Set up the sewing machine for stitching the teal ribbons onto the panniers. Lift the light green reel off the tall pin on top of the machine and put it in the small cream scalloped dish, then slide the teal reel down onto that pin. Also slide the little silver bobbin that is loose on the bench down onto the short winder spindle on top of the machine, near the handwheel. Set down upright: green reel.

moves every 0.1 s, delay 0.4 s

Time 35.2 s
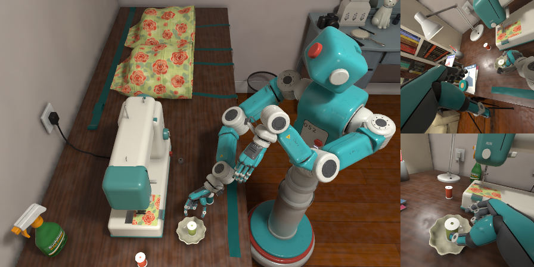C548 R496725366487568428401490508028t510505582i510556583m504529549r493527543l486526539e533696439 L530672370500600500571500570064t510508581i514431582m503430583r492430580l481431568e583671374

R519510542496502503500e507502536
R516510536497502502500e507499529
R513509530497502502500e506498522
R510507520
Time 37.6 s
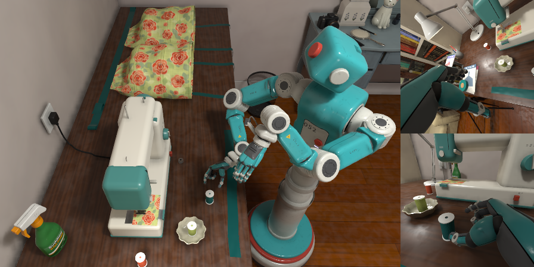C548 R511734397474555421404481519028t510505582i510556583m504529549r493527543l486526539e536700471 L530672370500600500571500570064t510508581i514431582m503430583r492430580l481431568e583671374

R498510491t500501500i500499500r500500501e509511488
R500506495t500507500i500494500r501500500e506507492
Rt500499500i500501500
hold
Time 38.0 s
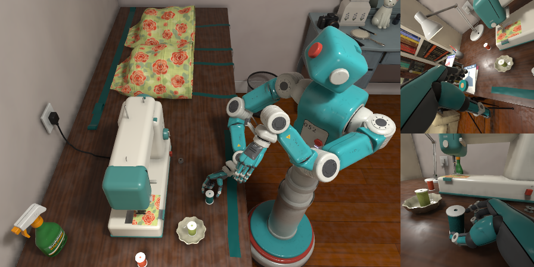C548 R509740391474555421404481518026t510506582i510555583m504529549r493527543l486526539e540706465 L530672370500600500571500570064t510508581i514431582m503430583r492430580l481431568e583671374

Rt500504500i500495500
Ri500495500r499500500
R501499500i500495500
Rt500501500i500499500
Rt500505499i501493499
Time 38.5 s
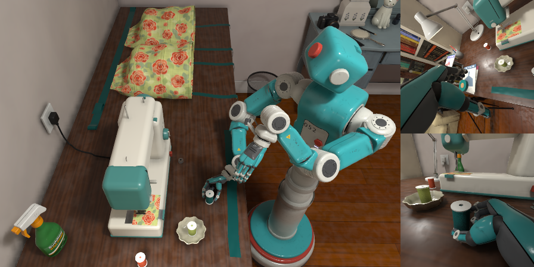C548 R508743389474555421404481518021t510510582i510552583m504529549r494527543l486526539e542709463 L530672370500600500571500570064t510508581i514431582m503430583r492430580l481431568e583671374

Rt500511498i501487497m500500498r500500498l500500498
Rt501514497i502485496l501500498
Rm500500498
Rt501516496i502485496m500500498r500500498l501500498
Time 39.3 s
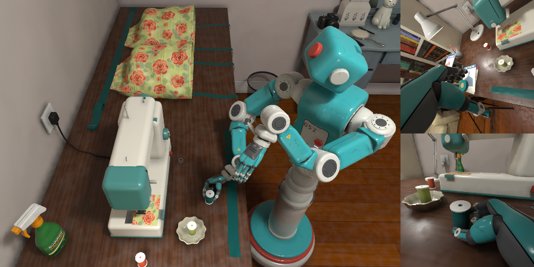C548 R508743389474555421404481519014t510513582i511547583m504529547r493526542l486526537e542709463 L530672370500600500571500570064t510508581i514431582m503430583r492430580l481431568e583671374

R501483501
R504474501t502515496m500500498r500501499l500501499
R505467502
R500458505500502500500
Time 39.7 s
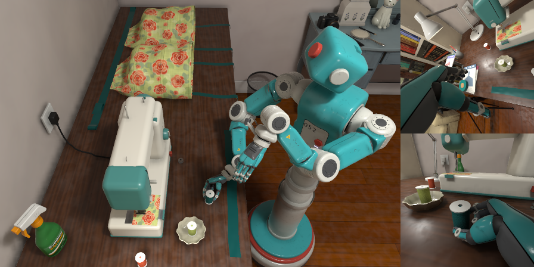C548 R508742389474555421404481518014t510514582i511547583m504529544r493526539l486526535e542709463 L530672370500600500571500570064t510508581i514431582m503430583r492430580l481431568e583671374

R494453510500504500500e485481508
R486452514500506500500e484477509
R481454516499507500500e486477509
R478455517499507500500e488477509
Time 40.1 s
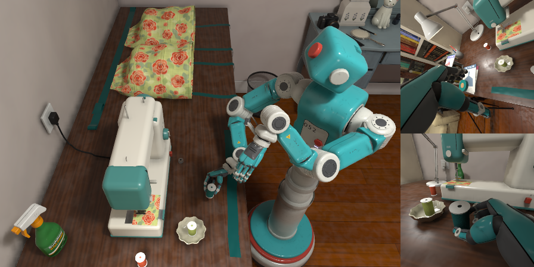C548 R509731390474555421404481519014t510514582i511547583m504529542r493527538l486527534e540706466 L530672370500600500571500570064t510508581i514431582m503430583r492430580l481431568e583671374

R477455518500507500500e489476508
R478455518500507500500
R478455517500507500500
R478455517500507499500
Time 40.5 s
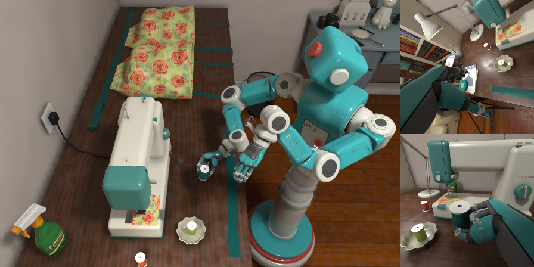C548 R502711396467555423406482527014t510514582i511547583m504529542r493527538l486527534e534697470 L530672370500600500571500570064t510508581i514431582m503430583r492430580l481431568e583671374

R477456518500508499500
R477456518500508500500
R477456518500507500500
R474458518499507500500t503515496m500501499r500501499l500501500
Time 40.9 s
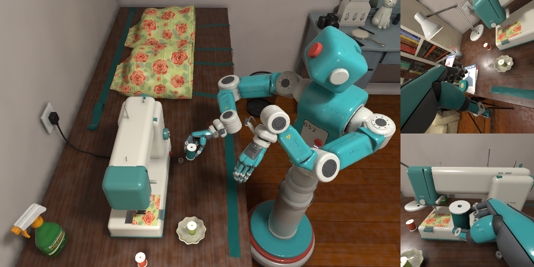C548 R491692403460555427409483537014t510514582i511547583m504529542r493527538l486527534e530687474 L530672370500600500571500570064t510508581i514431582m503430583r492430580l481431568e583671374

R471461518499508500500
R467465519500508500500e493486486
R464469519500508500500
R462473519500508500500
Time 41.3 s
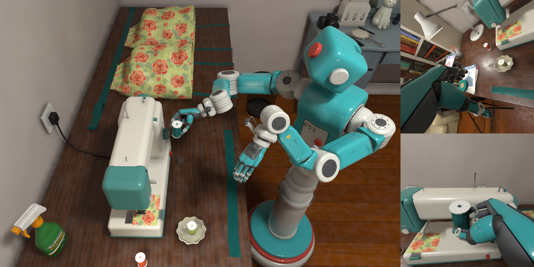C548 R480674411453556432413484546014t510514582i511547583m504529542r493527538l486527534e527680474 L530672370500600500571500570064t510508581i514431582m503430583r492430580l481431568e583671374

R461478518500507500500
R464484516500506500500
R469489514500506500500
R479494510
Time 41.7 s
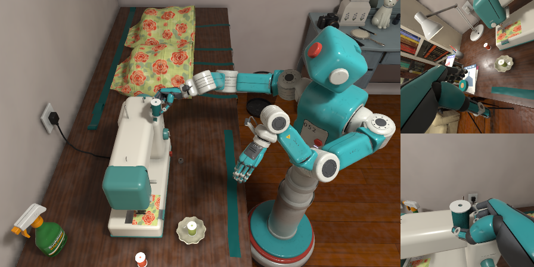C548 R465660419446556437419485556014t512514582i511547583m504530541r494528537l486528534e525674469 L530672370500600500571500570064t510508581i514431582m503430583r492430580l481431568e583671374

R488497506500503501500
R496498503
hold
Rt500515496
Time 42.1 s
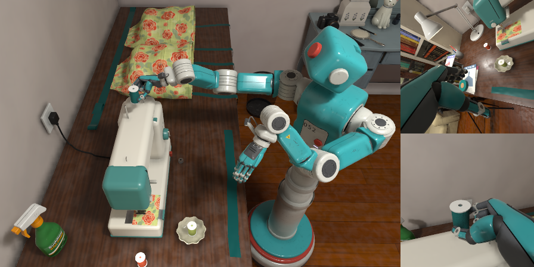C548 R450654425441556442424485563014t512514582i511547583m504530541r494528537l486528534e523668459 L530672370500600500571500570064t510508581i514431582m503430583r492430580l481431568e583671374

hold
hold
hold
R504500501
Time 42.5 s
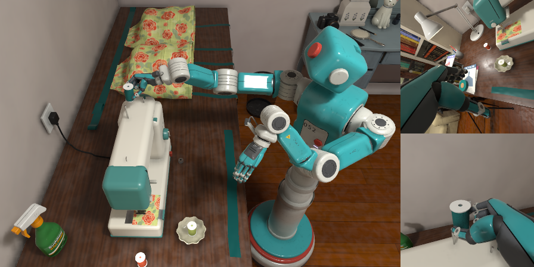C548 R447653426440556443425484564014t512514582i511547583m504530541r494528537l486528534e523666456 L530672370500600500571500570064t510508581i514431582m503430583r492430580l481431568e583671374

hold
hold
hold
hold
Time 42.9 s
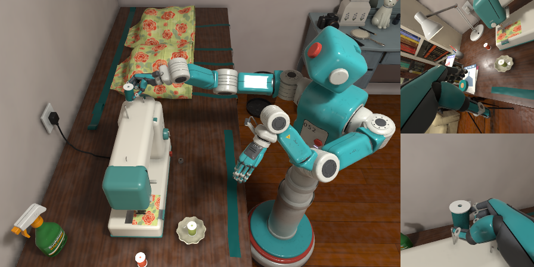C548 R447654426440556443425484564014t511514582i511547583m504530541r494528537l486528534e523666456 L530672370500600500571500570064t510508581i514431582m503430583r492430580l481431568e583671374

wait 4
R500500497499500499500
R496501494498500497500
R494502492498500497500
R495502492498500498500
R497502494499500498500
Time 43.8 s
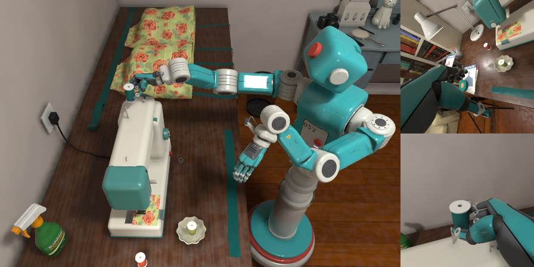C548 R447654426440556443425485564014t511514582i511547583m504530541r494528537l486528534e523666457 L530672370500600500571500570064t510508581i514431582m503430583r492430580l481431568e583671374

R500502496
hold
hold
R504500501499500500500
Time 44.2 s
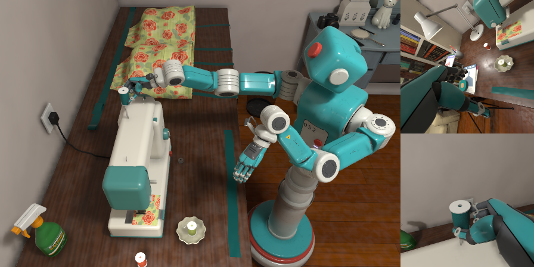C548 R443655423442556441424490564014t511514582i511547583m504530541r494528537l486528534e523662450 L530672370500600500571500570064t510508581i514431582m503430583r492430580l481431568e583671374

hold
hold
hold
hold
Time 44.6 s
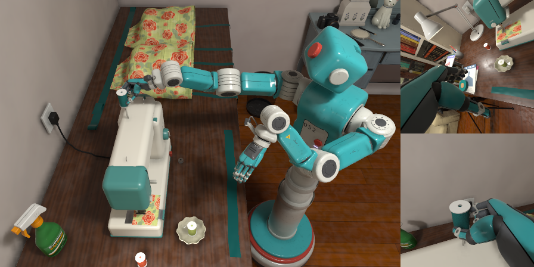C548 R443655422443557441424490564014t511514582i511547583m504530541r494528537l486528534e524659448 L530672370500600500571500570064t510508581i514431582m503430583r492430580l481431568e583671374

hold
R505500501
R506501501
R506502501
R505503501
R504503501
R504504500
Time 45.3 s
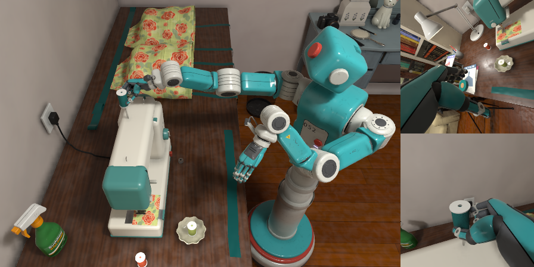C548 R443656422443557441424491564014t511514582i511547583m504530541r494528537l486528534e524659448 L530672370500600500571500570064t510508581i514431582m503430583r492430580l481431568e583671374

R504505500
R504505501
R504505501
R505505501
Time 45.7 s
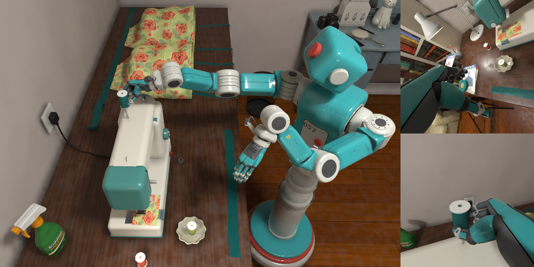C548 R443657422443557441424491564014t511514582i511547583m504530541r494528537l486528534e524661449 L530672370500600500571500570064t510508581i514431582m503430583r492430580l481431568e583671374

R505505501t502514496i501485495
R504505501
R504505500
R504505500
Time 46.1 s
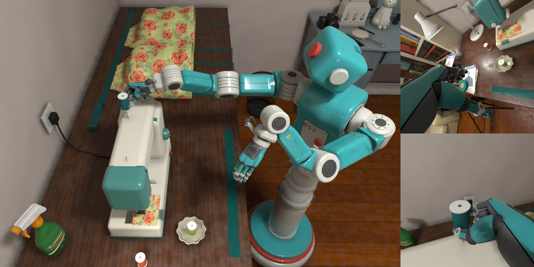C548 R443659422443557441424491564014t511514582i511547583m504530541r494528537l486528534e523663450 L530672370500600500571500570064t510508581i514431582m503430583r492430580l481431568e583671374

R504505500
R504505501
R504505501
R504505501
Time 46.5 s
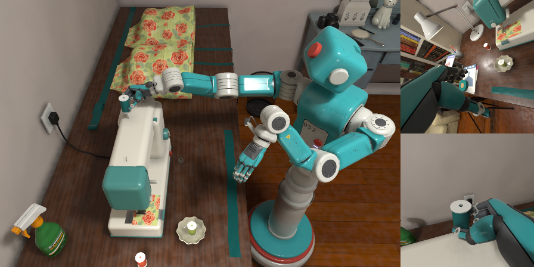C548 R443662422443557441424491564014t512514582i510547583m504530541r494528537l486528534e523665451 L530672370500600500571500570064t510508581i514431582m503430583r492430580l481431568e583671374

R504505500
R504505500t499514497
R504505501
R504505501
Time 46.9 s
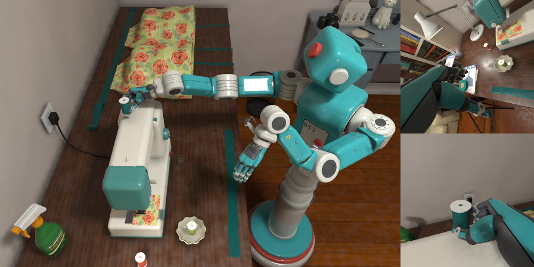C548 R443664422443557441424491564014t512514582i510547583m504530541r494528537l486528534e523667452 L530672370500600500571500570064t510508581i514431582m503430583r492430580l481431568e583671374

R504505501
R504505501
R504505501
R504505501
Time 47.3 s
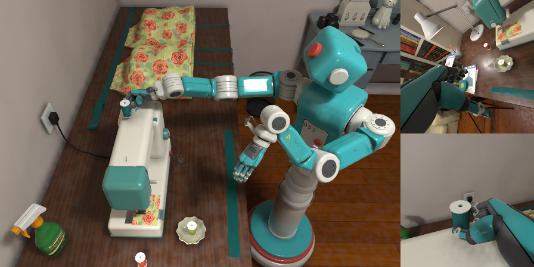C548 R443666422443557441424491564014t511514582i510547583m504530541r494528537l486528534e523669453 L530672370500600500571500570064t510508581i514431582m503430583r492430580l481431568e583671374

R504505501
R504504500
hold
R504499501
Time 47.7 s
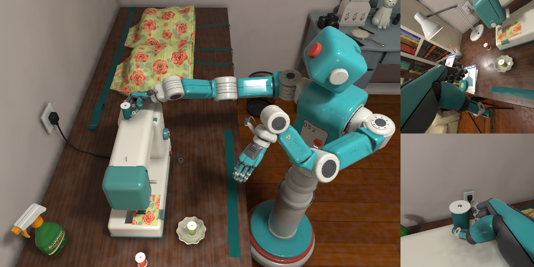C548 R443669422443557441424491564014t511514582i510547583m504530541r494528537l486528534e523671453 L530672370500600500571500570064t510508581i514431582m503430583r492430580l481431568e583671374

hold
hold
hold
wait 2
Rt499512497i501488497
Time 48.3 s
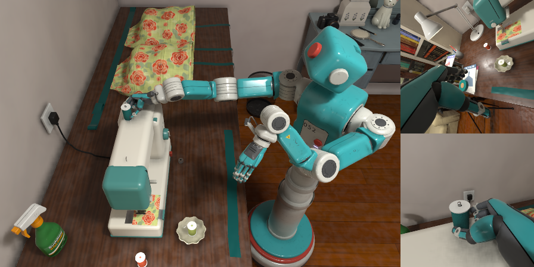C548 R443670422443557441424491564014t511514582i510547583m504530541r494528537l486528534e523672454 L530672370500600500571500570064t510508581i514431582m503430583r492430580l481431568e583671374

Rt500505499i501495499
Rt500499500i500501500
Rt500497500i500503500
Rt500495500i500505500
R503499500t499491500i500509500m500499503r500499502l500500502
Rt499493500i500507500m500498505r500499504l500499503
Rt499496500m500499505r500499504l500499502
Rm500500504r500500501l501499503
Rm500501503r500500503
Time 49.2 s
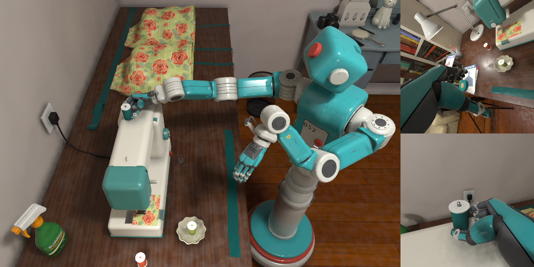C548 R443670422443557441424491564021t511510582i510551583m504530541r494528537l486528534e523672454 L530672370500600500571500570064t510508581i514431582m503430583r492430580l481431568e583671374

Rr500499502l500499502
Rm500500502l500500501
Rr500500501l500500501
R504499501
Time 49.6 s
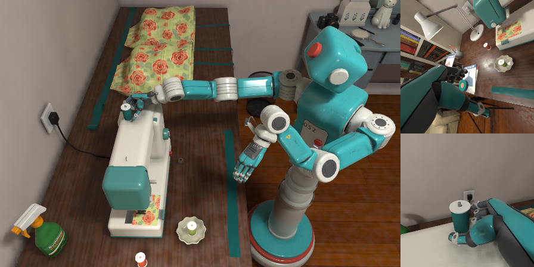C548 R443670422443557441424491564028t510504582i510557583m504529547r494527541l486526537e523672454 L530672370500600500571500570064t510508581i514431582m503430583r492430580l481431568e583671374

R508494506
R514488512t500504500i500496500
R524483518
R532480521i500496500
R542482517501500498500t500503500i500496500
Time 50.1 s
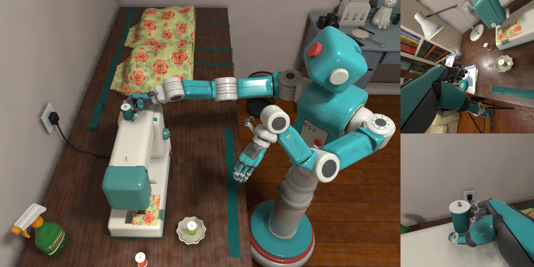C548 R443670422443557441424491564029t510504582i510557583m504529549r494526543l486526539e523672454 L530672370500600500571500570064t510508581i514431582m503430583r492430580l481431568e583671374

R549487511503501496500t501509499i501490499m500500498r500500499l500500499
R553494506504502495500t500502500i500497500m500500499r499500500l500499500
R553501503504502494500t500499500i500503500m500500501r500500501
R547516503504502493500m500500501r500500501l500500501e510497524
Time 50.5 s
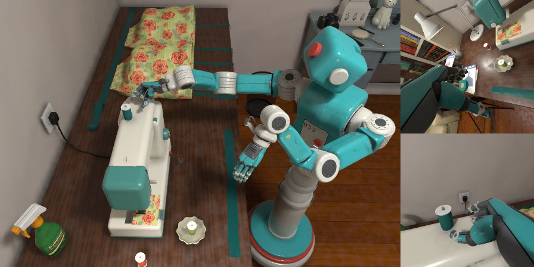C548 R453663430443557441424491565023t510508582i510553583m504529549r494526543l486526539e524674464 L530672370500600500571500570064t510508581i514431582m503430583r492430580l481431568e583671374

R538531504504502493500
R527542505503501493500
R517547505503501494500
R510550505503501495500
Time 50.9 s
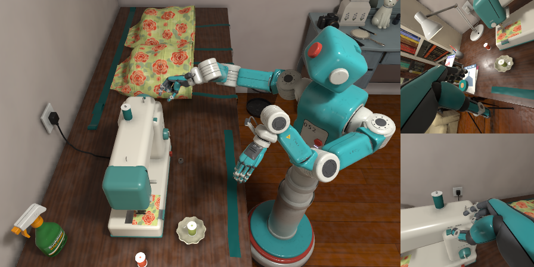C548 R474662433446564446425493566019t510511582i510550583m504529549r493526544l486525539e527673476 L530672370500600500571500570064t510508581i514431582m503430583r492430580l481431568e583671374

R507551505503501495500
R505552505503501495500
R504552505503501495500
R504551505503501495500
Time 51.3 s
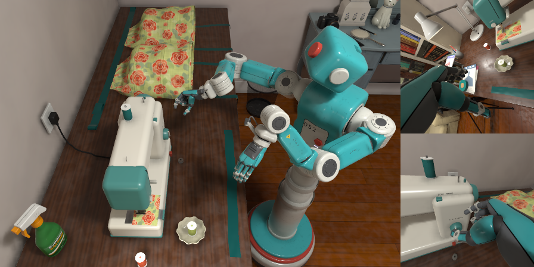C548 R484680435451572450426496568021t510510582i510552583m504529549r493526544l486526540e533670487 L530672370500600500571500570064t510508581i514431582m503430583r492430580l481431568e583671374

R504550505503502496500
R503551503503502496500
R502550502503501495500
R500543500
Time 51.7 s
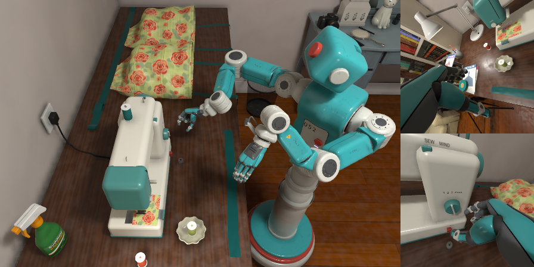C548 R485703437455577454427499569021t510510582i510552583m504529549r493526544l486526540e534670489 L530672370500600500571500570064t510508581i514431582m503430583r492430580l481431568e583671374

R499536498501500499500
R499525497e499517489
R500514498
R500505499
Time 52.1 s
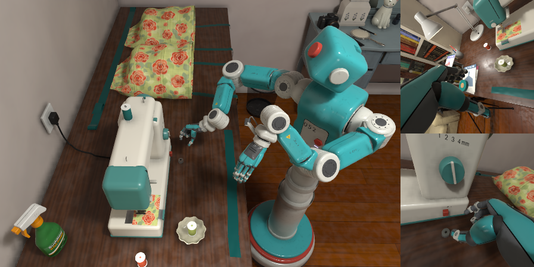C548 R486725438460582458428500570021t510510582i510552583m504529549r493526544l486526540e534680486 L530672370500600500571500570064t510508581i514431582m503430583r492430580l481431568e583671374

R501502500
hold
hold
hold
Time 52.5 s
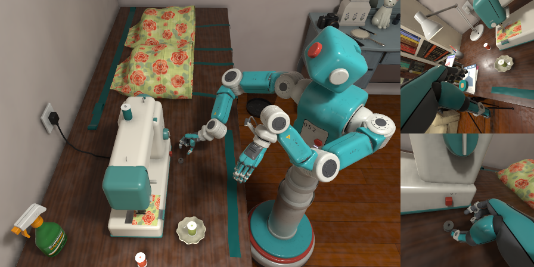C548 R485734437460582459428500570021t510510582i510552583m504529549r493526544l486526540e534687483 L530672370500600500571500570064t510508581i514431582m503430583r492430580l481431568e583671374

hold
hold
R500498500
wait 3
R499506498
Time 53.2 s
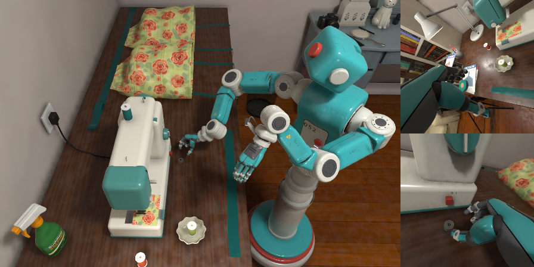C548 R485735437460582459429500570021t510510582i510552583m504529549r493526544l486526540e534687483 L530672370500600500571500570064t510508581i514431582m503430583r492430580l481431568e583671374

R496513497
R495516496
R496516495t500502500i500499500
R496514495t500508499i500493499m500500499r500500499l500500499
R497512496t500501500i500499500m499500500
